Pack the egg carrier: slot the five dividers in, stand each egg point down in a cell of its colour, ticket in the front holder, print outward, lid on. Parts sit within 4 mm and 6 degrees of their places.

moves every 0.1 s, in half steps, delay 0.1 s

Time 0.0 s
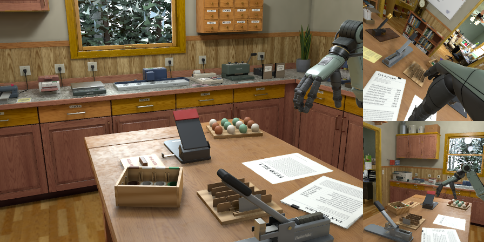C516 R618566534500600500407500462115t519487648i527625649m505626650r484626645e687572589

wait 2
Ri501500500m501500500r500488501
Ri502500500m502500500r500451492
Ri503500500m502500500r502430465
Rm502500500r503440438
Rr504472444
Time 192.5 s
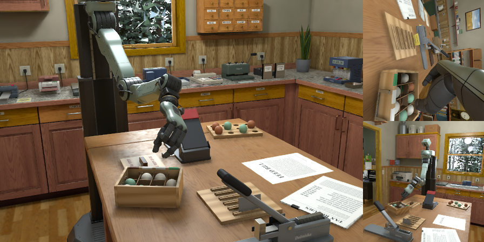C516 R492602534453580464560499420026t519524649i519587650m508553589r486548580e449570645

R599496573511506488500
R596498577510506486500
R593500579510506486500
R590498582511506485500
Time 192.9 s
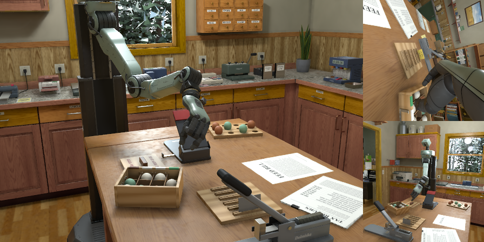C516 R511601549459586471557499418026t519524649i519587650m508553589r486548580e457568649

R588496583511506485500
R585498585510506486500
R582500587510506486500
R579500591510506486500
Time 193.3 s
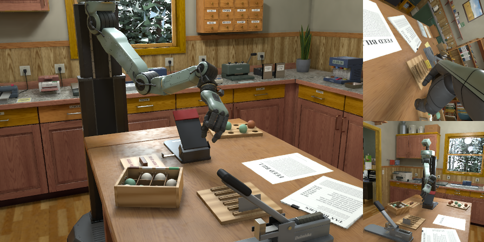C516 R531601568467592479553500415026t519524649i519587650m508553589r486548580e465566656

R576498593509504484500
R571498597509504484500
R568498599509506484500
R564498604510506486500
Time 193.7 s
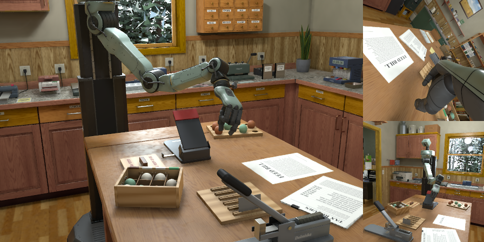C516 R548601589477596486550499413026t519524649i519587650m508553589r486548580e471565664

R561500606510506486500
R556500607509506484500
R552500608509504484500
R549500610509504484500
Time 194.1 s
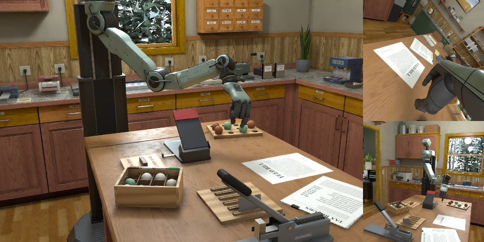C516 R563601612488599493545499411026t519524649i519587650m508553589r486548580e475566674

R547500611507506485500
R544498613507506485500
R540500615509506484500
R536502616509506484500
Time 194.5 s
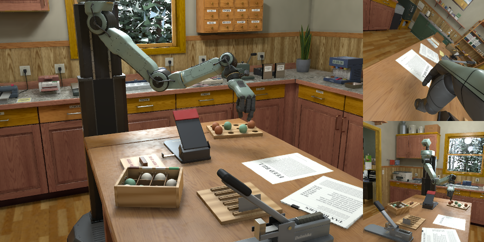C516 R573601637499600499542499409026t519524649i519587650m508553589r486548580e477568685

R534502617507504485500
R534502617507504485500
R531506617507506485500
R530516618509506484500
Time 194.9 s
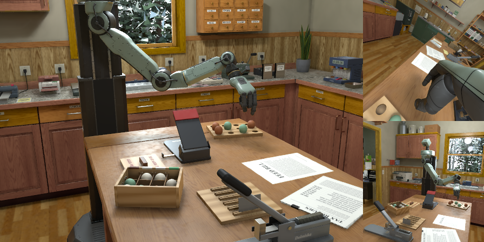C516 R582601663511599504538499407026t519524649i519587650m508553589r486548580e478570696

R528526614508504483500
R524544605506504484500
R519558589505504487500
R512560557505504489500
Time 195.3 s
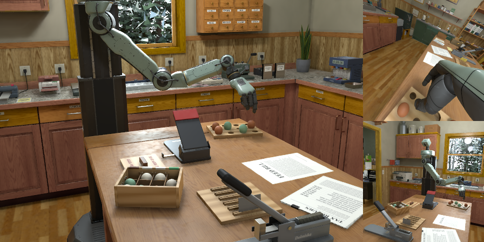C516 R589609691524597508533500406026t519524649i519587650m508553589r486548580e476571709

R505550525503502491500
R501528504
R499508498
R499500498502500499500
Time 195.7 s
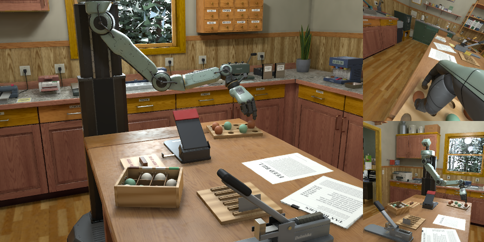C516 R591618697529595509532499405026t519524649i519587650m508553589r486548580e475573711

hold
R500504500
R500518500
R500534500
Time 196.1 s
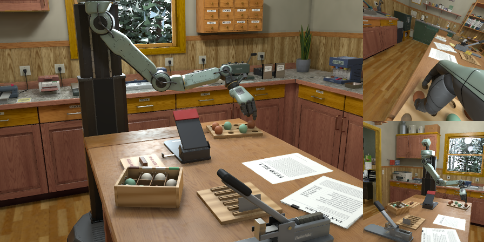C516 R591618697530595510532500405026t519524649i519587650m508553589r486548580e474573710

R498538501501502502500
R498534501
R500520500500500500500
hold
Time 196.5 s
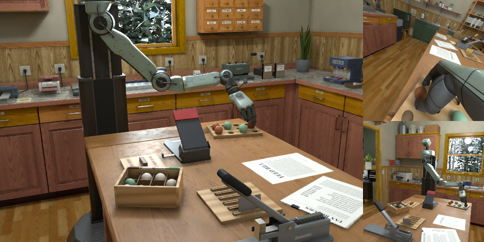C516 R590626697529595510531501405026t519524649i519587650m508553589r486548580e475573711

hold
Rt500501500i500498500
Rt500504500i500495500
hold
Rt500504500i501495500
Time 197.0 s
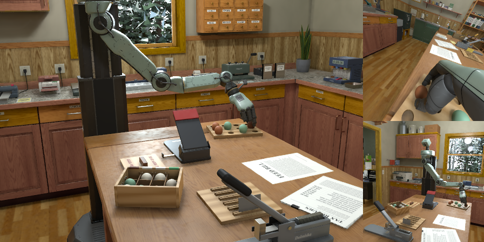C516 R590627697529595510531501405025t519525649i520586650m508553589r486548580e475573711

Rt500504500i500499500
Rt500504500i500501500
Rt500504500i500501500
Rt500505499i501492499r500500499
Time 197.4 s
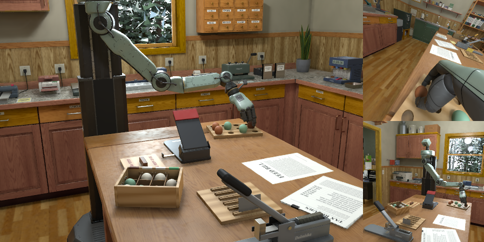C516 R590626697529595510531501405019t520530649i520584650m508553589r486548580e475573711

Rt501511497i502484496m500500496r500500496
Rt501517495i503478494
Ri503480495m500500496r500500496
Rt502518495m500500496r500500497
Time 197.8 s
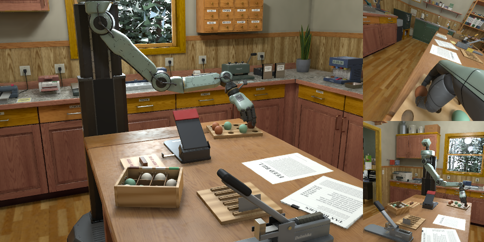C516 R590627697529595510531501405017t520531648i520581650m508553586r486548577e475573711

Rm500500496r500500497
Rm500500496r500501497
Rt502517496m500500496r500501497
R500494500
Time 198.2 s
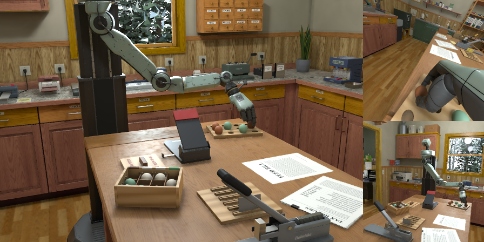C516 R590627697529595510531500405016t519532648i520582650m508553581r486549573e475573711

R500470500m500500497r500501497
R500442500
R499424498m500501498r500501497
R499420498500502500500
